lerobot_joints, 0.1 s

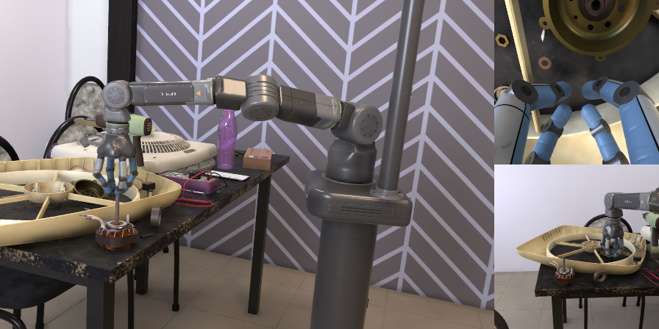R joints -34 76 -56 35 -126 -84 -32, 666 218 56, 1 0 -100, -79 -61 -1, 21, tips 0 -19 147, 19 0 147, 0 19 147, -19 0 147. Camera 251 1502 426, 5 -98 -21, -99 -7 8
{"j1.pos": -33.8, "j2.pos": 75.7, "j3.pos": -56.1, "j4.pos": 34.7, "j5.pos": -126.1, "j6.pos": -83.6, "j7.pos": -32.4, "grip.pos": 14, "thumb_x.pos": 0.0, "thumb_y.pos": -18.8, "thumb_z.pos": 146.8, "index_x.pos": 18.7, "index_y.pos": 0.0, "index_z.pos": 146.6, "middle_x.pos": -0.1, "middle_y.pos": 18.6, "middle_z.pos": 146.5, "ring_x.pos": -19.0, "ring_y.pos": 0.1, "ring_z.pos": 146.5}

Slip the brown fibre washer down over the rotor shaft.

{"j1.pos": -34.9, "j2.pos": 74.6, "j3.pos": -56.2, "j4.pos": 37.2, "j5.pos": -125.7, "j6.pos": -81.6, "j7.pos": -32.4, "grip.pos": 26, "thumb_x.pos": 0.0, "thumb_y.pos": -29.8, "thumb_z.pos": 146.8, "index_x.pos": 29.7, "index_y.pos": 0.0, "index_z.pos": 146.6, "middle_x.pos": -0.1, "middle_y.pos": 29.6, "middle_z.pos": 146.5, "ring_x.pos": -30.0, "ring_y.pos": 0.1, "ring_z.pos": 146.5}
